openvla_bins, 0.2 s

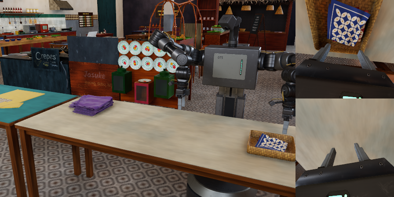R 211 47 1687, 0 96 29, 42 -26 87, 59. L 729 158 1433, 0 96 29, 50 -25 83, 87. Base. Camera 689, 0 -96 -29

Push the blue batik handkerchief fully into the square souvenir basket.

128 128 128 128 128 128 136 124 109 132 128 125 127 201 128 128 128
